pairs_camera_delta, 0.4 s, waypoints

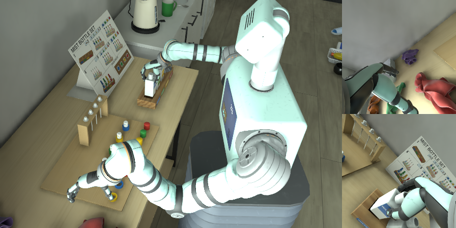R -95 -158 1677, -7 75 66, -96 -23 16, 37, tips 13 13 104, 20 63 105, 5 63 105. L -211 221 973, -7 75 66, 100 4 7, 81, tips 13 10 103, 18 -89 104, 3 -89 105. Base. Camera 1926, 7 -75 -66

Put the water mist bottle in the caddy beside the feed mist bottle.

R: position x=-3 y=+10 z=+9 rotation rx=+0.0 ry=-0.4 rz=-0.3 grip=-14 thumb thumb_x=+0 thumb_y=+18 thumb_z=-3 index index_x=-1 index_y=-9 index_z=-2 middle middle_x=+0 middle_y=-9 middle_z=-3 | L: position x=+0 y=+0 z=+0 | base forward=+0 left=+0 turn_left=+0.0
